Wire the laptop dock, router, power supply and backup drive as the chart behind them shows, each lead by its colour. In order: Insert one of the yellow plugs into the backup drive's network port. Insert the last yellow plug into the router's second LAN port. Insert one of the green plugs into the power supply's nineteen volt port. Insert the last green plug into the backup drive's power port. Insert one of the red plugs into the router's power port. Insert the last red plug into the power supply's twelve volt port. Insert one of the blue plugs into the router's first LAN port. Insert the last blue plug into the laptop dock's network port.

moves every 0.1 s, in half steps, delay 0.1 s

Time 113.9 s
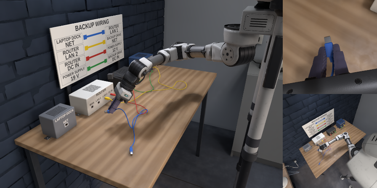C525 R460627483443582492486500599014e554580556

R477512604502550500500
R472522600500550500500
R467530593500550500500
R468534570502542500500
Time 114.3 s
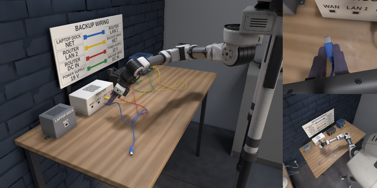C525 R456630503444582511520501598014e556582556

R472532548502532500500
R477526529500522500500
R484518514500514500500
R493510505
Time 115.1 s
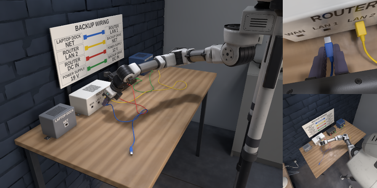C525 R449638516449582527547500588014e552587552

hold
R495498505
R489498509
R487498510
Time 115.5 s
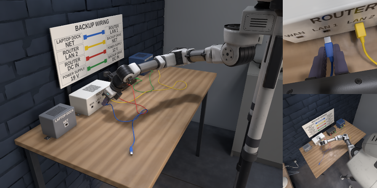C525 R448638516449582527547500588014e552587552

R489500507e492488499
R491500505e494492499
R490500503
R493500505
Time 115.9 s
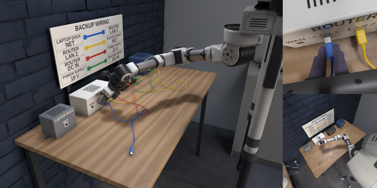C525 R446638518449582527547500588014e550585552

R492498503
R494498503
hold
hold
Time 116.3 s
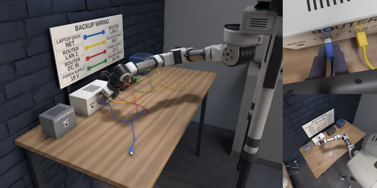C525 R445638518450582527547500588014e550585552

R491500505
R483500508
R479502511
R477504513
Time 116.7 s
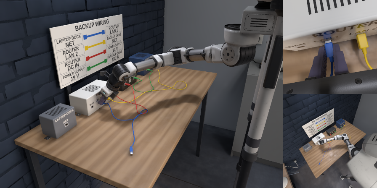C525 R444638519450583527547500588014e549585551

R479504511
R477506513
R475506513
R475504513
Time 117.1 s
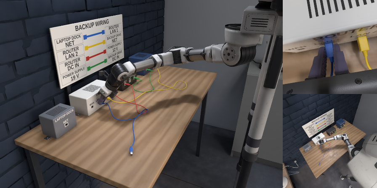C525 R443638519451583526547500588014e548585551

R475504513
hold
hold
R485502508
R493500505
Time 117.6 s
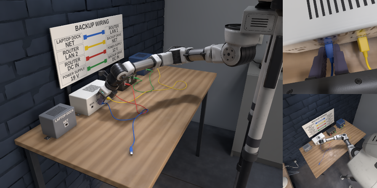C525 R443638519452584526547500588014e548585551

R498498502
R502498500
R502496500
hold
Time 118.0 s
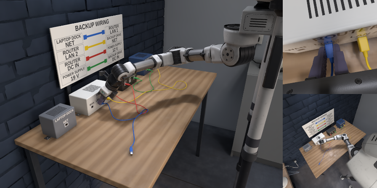C525 R443638519450582527547500588014e549585551

hold
R502496500500500502512
hold
hold
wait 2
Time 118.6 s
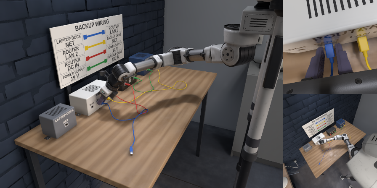C525 R443638519449582527547500588026e549585551

hold
hold
hold
R513482492500498500500
R526464483500492500500
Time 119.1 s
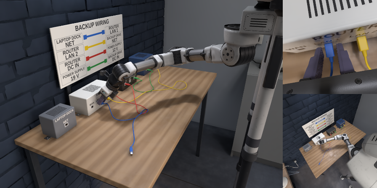C525 R444637519449582527547500588026e550585552

R540456465502474500500
R548460446500452500500
R550470431500442500500
R547480424500440500500
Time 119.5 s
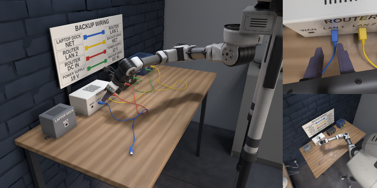C525 R451629512445582517529500596026e555581556

R546488420500438500500
R544494420500438500500
R544498418498440500500
R542500416498440500500
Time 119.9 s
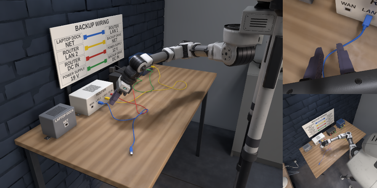C525 R461626495443581491483499599026e562579560

R540502416498440500500
R540504416498440500503
R540506418500440500500
R538508419500440500500
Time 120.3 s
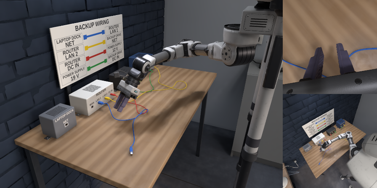C525 R471626474454581463437500578026e560576560

R536512417498438500500
R536516417498438500500
R534520417498440500500
R532524419500442502500
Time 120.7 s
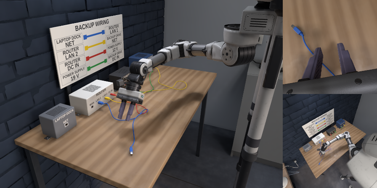C525 R478629458473581448411500546029e553577556

R526526430500448502500
R519526445500458500500
R509522463498470500500
R505518475498480500500
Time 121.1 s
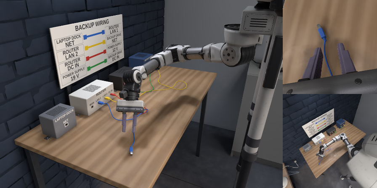C525 R484635441496581441400500507029e541582546

R502510488500490500500
hold
hold
R498500502500500500500
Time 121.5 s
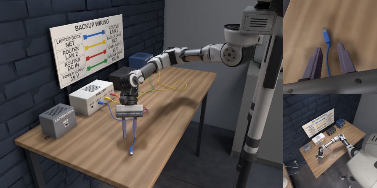C525 R484637439500580440400500500029e539583545

hold
R500502496503498496496
R499502488508496487500
R498504480511494478493
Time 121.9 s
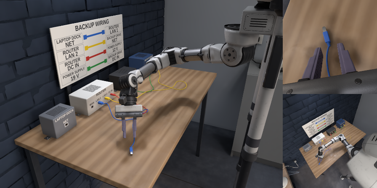C525 R484637439503581442400503499029e539583544

R497506478513492474500
R499506476515492474496
R499508476517492474500
R497510478517492474500
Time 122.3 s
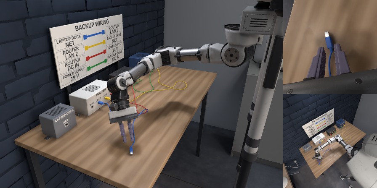C525 R484638434522584451403522494018e528580534

R498514482515492474500
R498518486513492476500
R499518490513494478500
R500520496510496483500
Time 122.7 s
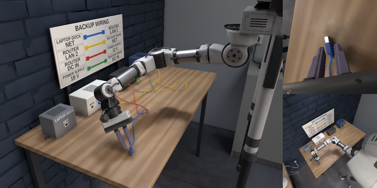C525 R483642430541583462409541492018e519579520

R500522500
R504518500
R508508501
R512508501
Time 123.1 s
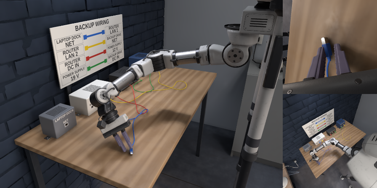C525 R484644430547581465412547492018e517580515

R514508502
R516510502
R514510500
R508510501500500502495
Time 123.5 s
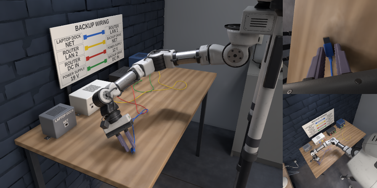C525 R487645430547581465412547492018e518581517

hold
R504506500497502508500
R506506501488504520500
R508508501483506528500
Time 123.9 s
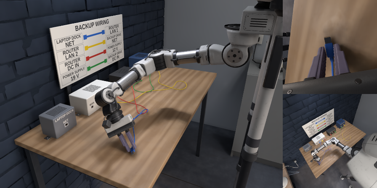C525 R487645430542583463410543492015e518581518

R508508501482506532500
R508508501480504533500
R508508501480502531500
R508508501481502529500
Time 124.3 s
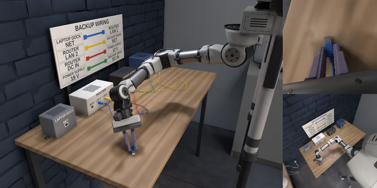C525 R488646430520584450402518491015e527583531

R506506501483500526500
R506506501488500518500
R504504501495500509493
R502504500498500502493
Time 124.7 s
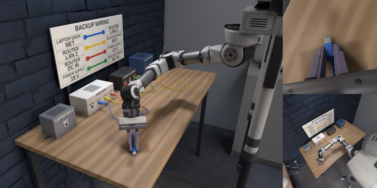C525 R489646431505580441400500491015e535588539

R502504500500500498493
hold
hold
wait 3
R502488500500504500500
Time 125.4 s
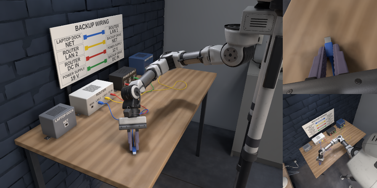C525 R489646431505580441400500491014e536588539

R500466500500510500500
R487438506500530500500
R471424514500552500500
R456428520500562500500
